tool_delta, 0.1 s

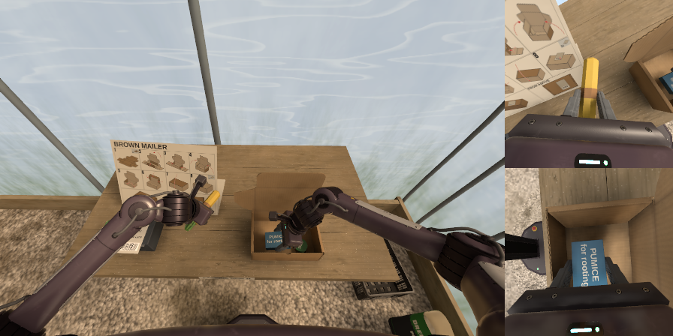R 94 744 291, -35 94 0, 0 0 100, 59. L -165 624 355, 11 85 51, 84 19 -50, 31. Base. Head 0 49. Camera 1618, 0 76 65, 100 0 0

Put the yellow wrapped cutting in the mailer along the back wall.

R488499529499500500498 L500500500500500500498 B500500500
